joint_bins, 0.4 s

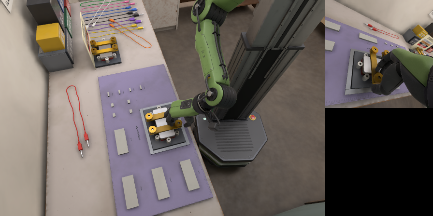R joints -16 35 98 -94 112, 282 -459 70, 0 1 -100, -28 -96 -1, 37, tips 14 21 124, 24 73 125, 7 73 125, -10 40 65. Torso joints 921. Base. Camera 601 -535 728, -51 2 -86, 3 100 1

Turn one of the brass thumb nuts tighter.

115 134 138 145 114 96 128 128 128 128 128 128 128 128 128 128 128 129 128 128 128 128
